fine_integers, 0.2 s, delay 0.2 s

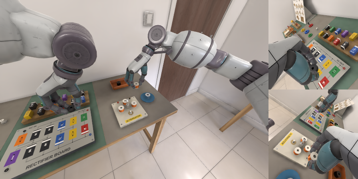R 648 -191 133, 1 -1 -100, -11 99 -1, 23, tips 21 38 152, 30 81 154, 5 81 154. L 563 126 156, 1 -1 -100, -19 -98 0, 21, tips 21 -35 153, 30 -77 154, 5 -75 154. Base. Head -20 39. Camera 255 -30 432, 73 -27 -63, -35 -94 0
64754,-19102,13285,-1800,31308,-185,2279,2124,3777,15243,2953,8138,15442,537,8056,15399,56298,12634,15644,31223,-2916,113,2061,2101,-3469,15289,2982,-7651,15391,547,-7488,15434,0,0,0,-3540,6771

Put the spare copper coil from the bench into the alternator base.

56811,-13309,13022,-3872,31157,-123,801,2253,5226,14857,2915,7054,15135,577,7582,15236,56304,12635,15625,31225,-2918,120,545,2207,-4568,15015,2961,-6857,15154,584,-7292,15386,-11,6,0,-3544,6772
